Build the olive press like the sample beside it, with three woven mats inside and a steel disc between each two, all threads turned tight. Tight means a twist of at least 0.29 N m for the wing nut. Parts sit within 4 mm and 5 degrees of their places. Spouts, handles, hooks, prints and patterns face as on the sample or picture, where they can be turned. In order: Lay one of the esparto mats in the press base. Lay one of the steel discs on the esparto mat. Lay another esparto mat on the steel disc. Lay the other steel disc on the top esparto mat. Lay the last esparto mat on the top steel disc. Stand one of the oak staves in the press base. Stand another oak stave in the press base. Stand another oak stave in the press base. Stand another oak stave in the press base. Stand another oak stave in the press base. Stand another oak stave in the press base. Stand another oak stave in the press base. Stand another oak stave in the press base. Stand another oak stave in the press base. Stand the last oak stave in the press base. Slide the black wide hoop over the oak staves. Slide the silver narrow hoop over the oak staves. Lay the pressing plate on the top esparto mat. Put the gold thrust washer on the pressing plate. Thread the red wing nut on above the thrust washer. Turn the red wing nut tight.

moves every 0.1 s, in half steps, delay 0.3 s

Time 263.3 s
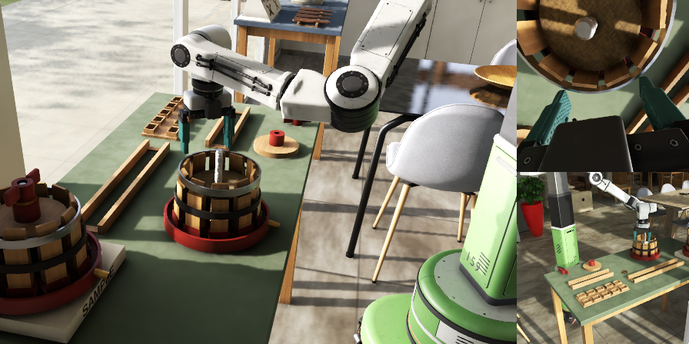C527 R480634534500600500409500459092e548582487

R501512503
R499514504e499500502
R499516504
R499516504
R501518503
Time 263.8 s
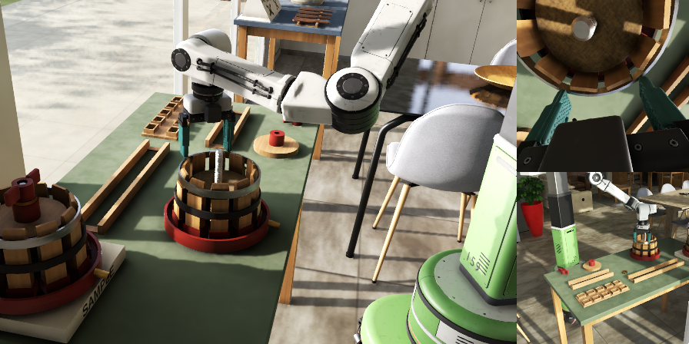C527 R480636535499600499409499459091e548582488

R501516503
hold
R501510503
hold
hold
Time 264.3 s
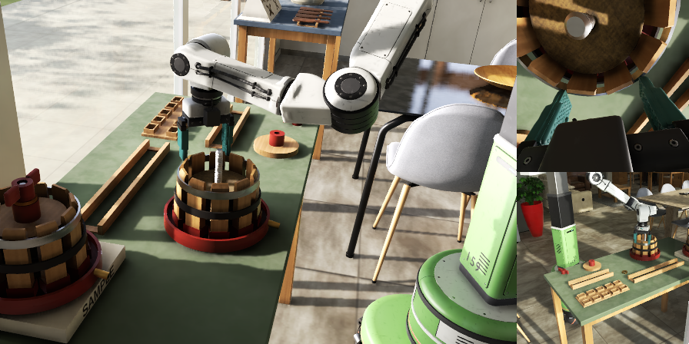C527 R479638535500600499409500459091e548583488

R502494501
R504480505
R509462515
R518456531502502501467
R532470560500508500500e486500507
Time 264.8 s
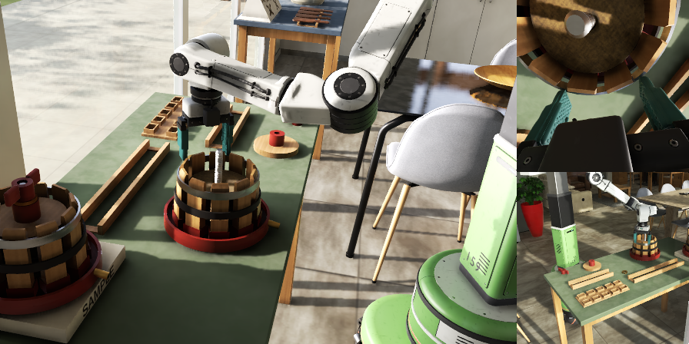C527 R480636536500600500409500459092e547583488

R547490589500514500500e482510519
R558506608500522500500e481518533
R562514613501526498500e479524543
R560522612501528498500e475526548
R560526612500528500500e472526553
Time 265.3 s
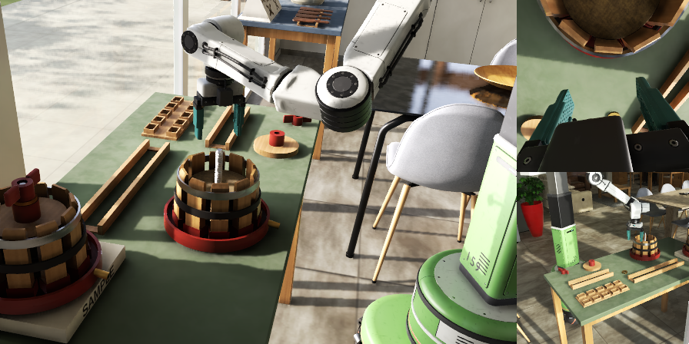C527 R489631553499600500405499468075e544584492

R560530612500528500500e470526559
R562532610500530500500e471526565
R560534609500530500500e473526571
R560536609500528500500e474524576
R560538609501528498500e478524581
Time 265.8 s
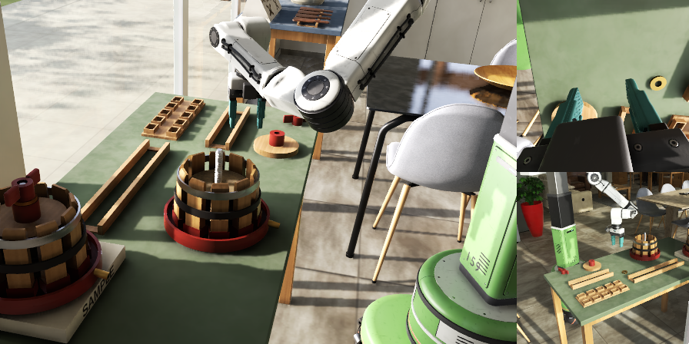C527 R505638583500600500400500494059e536591507

R558538605502528501500e483522584
R552536599502526501500e487520582
R548532587500522500500e489514574
R535524564500516500500
R522514539502510501500
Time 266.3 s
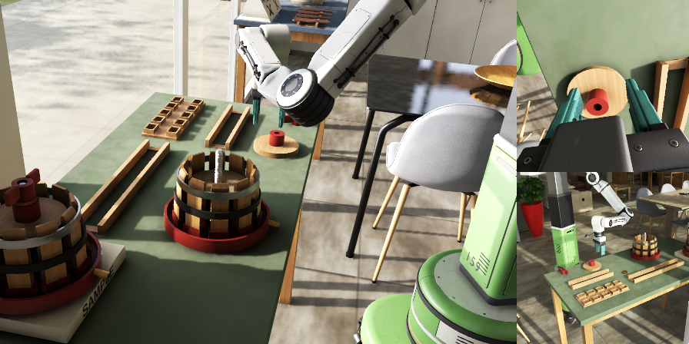C527 R520648610500600500402500519059e531597528

R508508517
R501502506501502498500
hold
hold
hold
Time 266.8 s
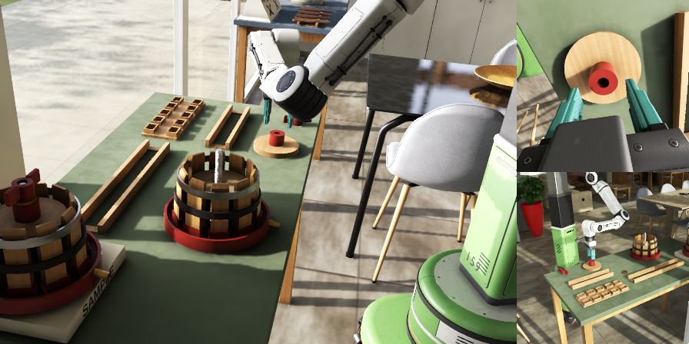C527 R525652620500600500404500527059e530598537

R501508498
R501520498
R501530498
R500536500
R500538500e507506500
R500536500e504504501
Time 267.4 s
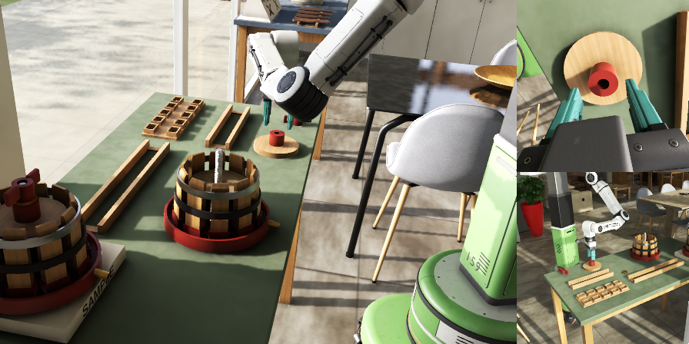C527 R525654620500600500404500528059e531599537

R500528500
R500522500
R500512500
R500504500
hold
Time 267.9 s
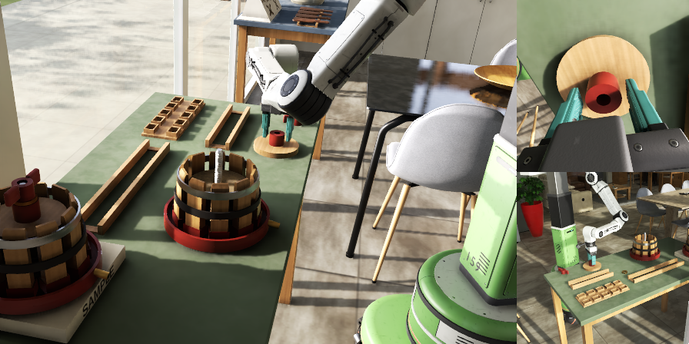C527 R525663620500600500404500528059e533601537

R500500500499500502460
R500500500499500502460
R500498500500500500460
R500498500
R500500500500500500460
R502500501500500500460
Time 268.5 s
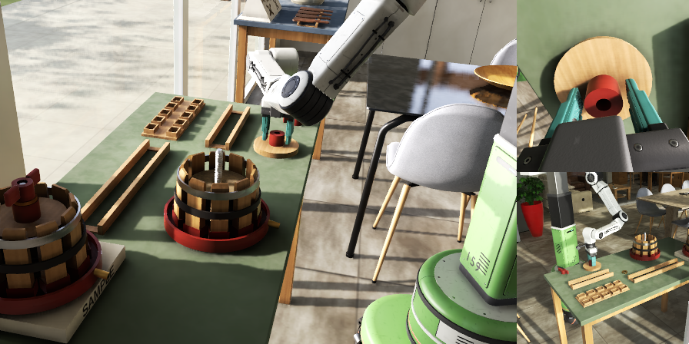C527 R525665620500600500404500528059e533601537

R502500501500500500490
R502500501500500500490
R500500500500500500490
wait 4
R500486500
R499468497
R491442477e483484475
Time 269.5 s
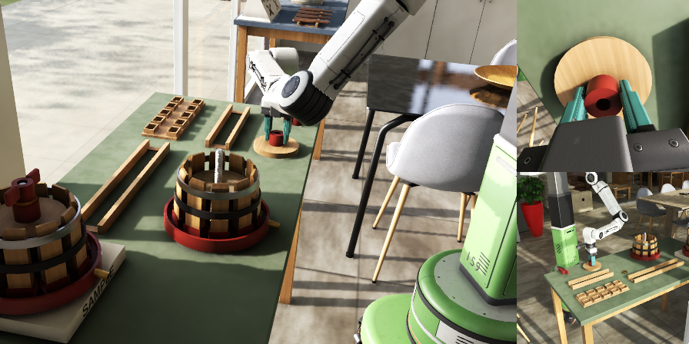C527 R525664620500600500404500528044e533601537

R483420453e480474451
R471416424e485468425
R467422404e493464409
R463428392e500460402
R462428391500500500500e506454401
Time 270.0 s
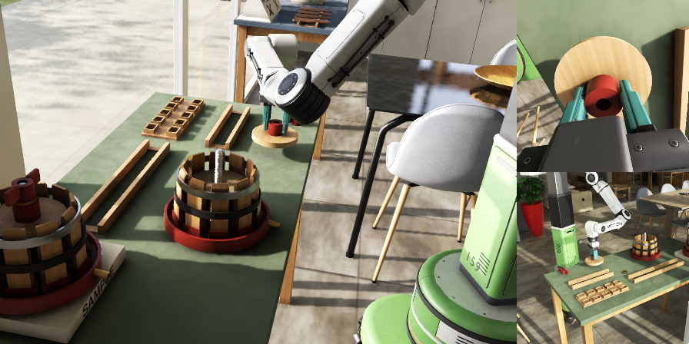C527 R521650611500600500404500528044e530596528

R460430390e511452404
R460430390e517450408
R460432390e521446411
R460434390e514420406
R460438387e520414408
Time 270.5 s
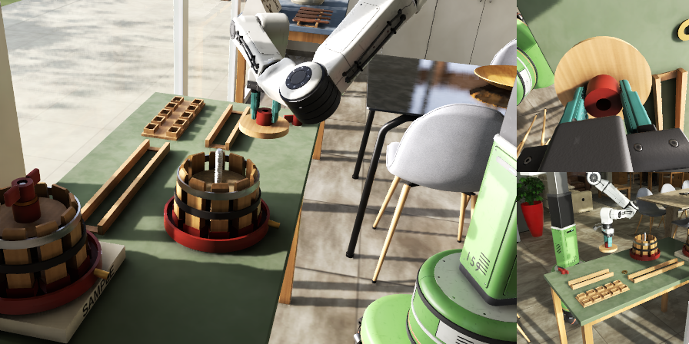C527 R512632583500600500404500528044e532585503

R459442384e536426416
R458452381e550444428
R457460380e555450435
R456472378e555456445
R458482379e554464454
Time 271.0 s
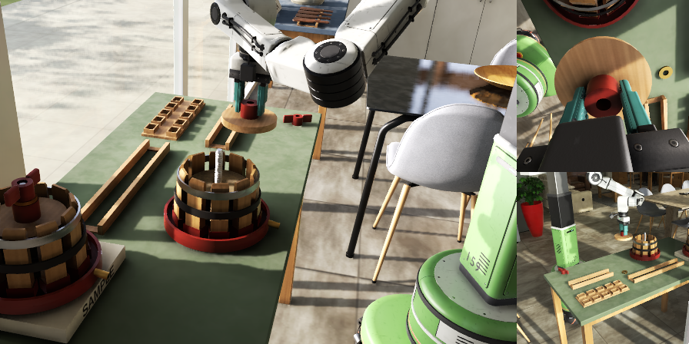C527 R501617553500600500404500528044e541567481

R461494385e546472466
R463502399e537482477
R472508426e523490487
R483508453e514496493
R493504481e505496496
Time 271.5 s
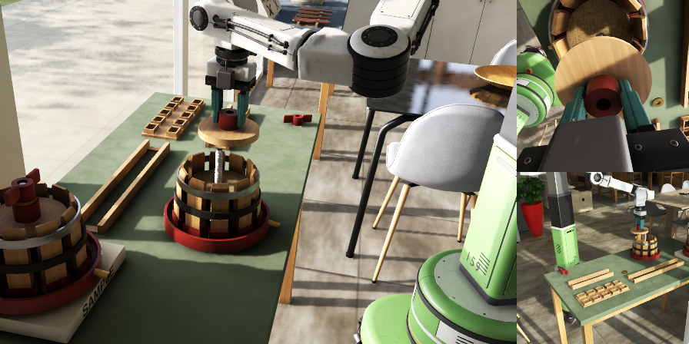C527 R490614523500600500404500528044e554558470

R499498494
hold
hold
hold
R502506501
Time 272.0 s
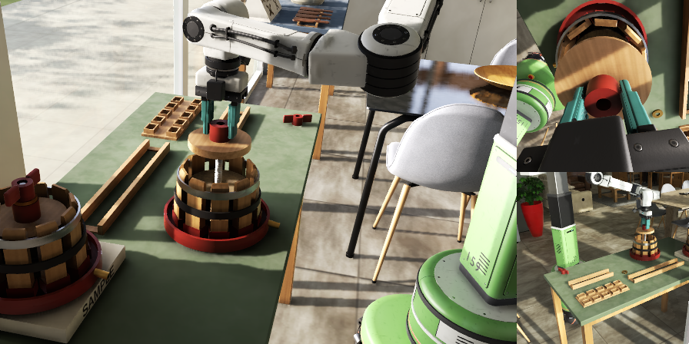C527 R488615516500600500404500528044e556558469

R500514500
R500520500
R500522500
R500530500
R500542500
R501556503
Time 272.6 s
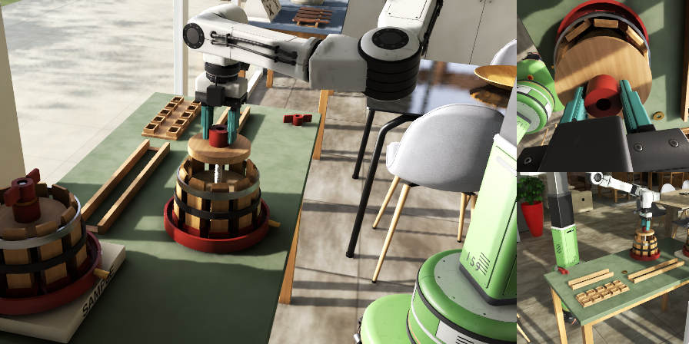C527 R488620516500600500404500527044e556560469

R500560500e502524511
R502550501e502518508
R500534500e501512506
R501522503
R500516500
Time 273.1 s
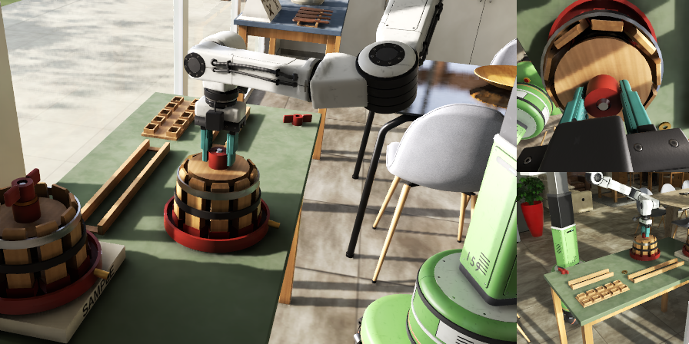C527 R488634516500600500404500527044e558566472

hold
hold
hold
hold
R500500500500500500512
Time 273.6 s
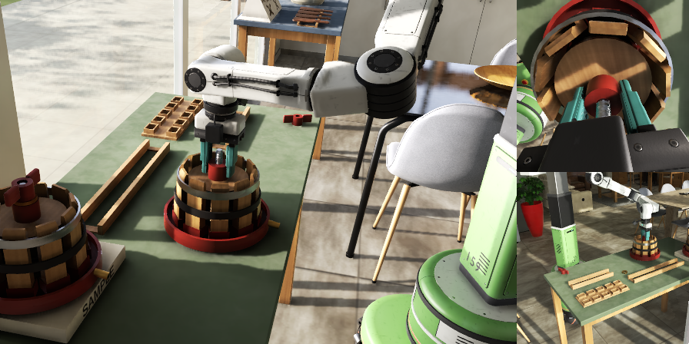C527 R488638516500600500404500528044e558568473

hold
R502498501
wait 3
R500500500
hold
hold
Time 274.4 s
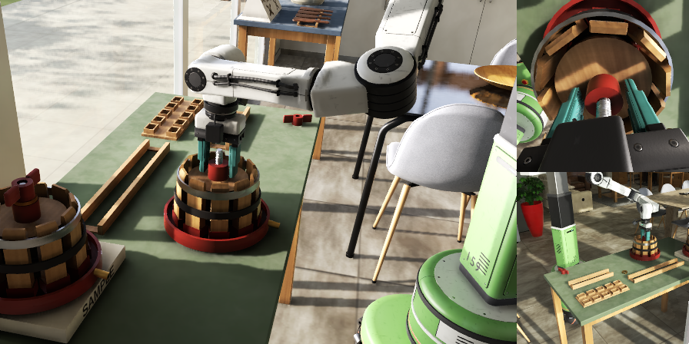C527 R488638516500600500404500528056e558568473

R500486500
R500468500
R500450500
R500440500
R499434504e489466488
R497438512
R492458538
